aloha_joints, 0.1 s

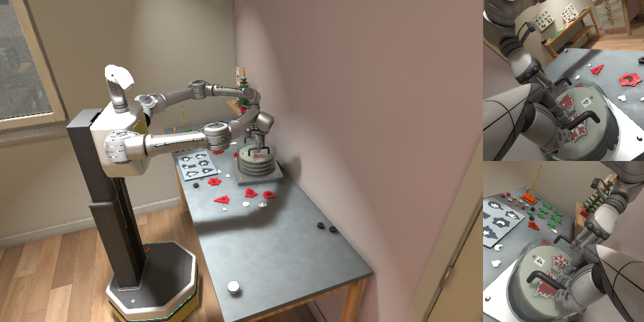R joints 92 17 -81 61 117 -53 -39, 700 157 1014, 1 -1 -100, -4 100 -1, 6, tips 17 40 133, 26 63 135, 8 63 136, -11 64 132. L joints 69 63 -61 80 121 -72 -64, 689 309 1016, 1 -1 -100, -3 100 -1, 6, tips 16 -38 134, 22 -60 136, 6 -60 136, -11 -59 131. Torso joints 759. Base. Camera 513 -1325 1845, 5 85 -52, 100 -8 -3
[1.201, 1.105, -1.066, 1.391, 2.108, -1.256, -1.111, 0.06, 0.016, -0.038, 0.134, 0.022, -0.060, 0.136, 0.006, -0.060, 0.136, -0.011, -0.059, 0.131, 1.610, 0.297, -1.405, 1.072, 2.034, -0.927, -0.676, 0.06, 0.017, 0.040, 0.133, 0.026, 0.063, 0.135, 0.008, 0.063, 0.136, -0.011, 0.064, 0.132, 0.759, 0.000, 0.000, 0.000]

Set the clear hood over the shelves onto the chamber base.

[1.198, 1.101, -1.069, 1.384, 2.103, -1.257, -1.110, 0.00, 0.012, -0.066, 0.122, 0.021, -0.040, 0.127, 0.005, -0.048, 0.130, -0.011, -0.056, 0.130, 1.607, 0.295, -1.405, 1.066, 2.032, -0.929, -0.675, 0.00, 0.013, 0.065, 0.123, 0.022, 0.046, 0.128, 0.006, 0.052, 0.131, -0.012, 0.057, 0.130, 0.759, 0.000, 0.000, 0.000]
